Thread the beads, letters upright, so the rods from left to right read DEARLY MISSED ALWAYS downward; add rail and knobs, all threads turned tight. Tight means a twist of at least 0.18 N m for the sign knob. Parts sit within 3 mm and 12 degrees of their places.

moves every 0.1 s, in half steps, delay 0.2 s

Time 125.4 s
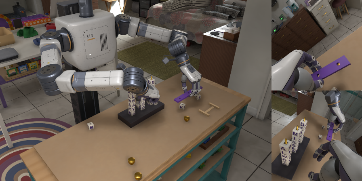C532 R505649460483596521580501560036t515522624i524572625m507572625r490541566l479539559e419612452 L559656495501600500434501575020t514472624i524438626m506437625r490458557l478459551e561626594

R471538407488510490500 L397452488
R471538407486510491500 L397452488
R471538407486510493500 L399452488
R471538409486510493500e486506499 L399452488e475466427
R473536411488510492500e490506498 L401452488e474440437
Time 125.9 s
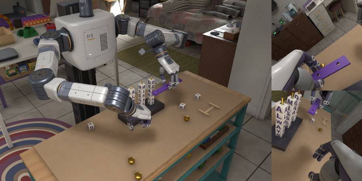C532 R498659435493599510585500552036t515522624i524572625m507572625r490541566l479539559e410616450 L532643492500600500433500575020t515472624i524438626m506437625r490457556l478459551e558621580

R475532419488510492500t500498500i500502500m500502500e494508500 L408456489e478418445
R482524441490508494500e498508500 L430466493e483422463
R489516462494504496500t500498500 L456480496e487444478
R495508482496502498500 L480490499e494468492
hold
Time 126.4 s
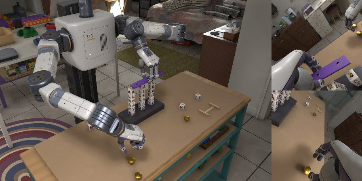C532 R492667415499600501589500545039t515520624i524574625m507574625r490541566l479539559e409618450 L510633489501600500434500575020t515472624i524438626m506437625r490457556l478459551e552606565

hold
hold
R502508502 L494504508498498502500
R502520504 L489508518496498504500e506492512
R504536506 L485514523494498504500e509482518
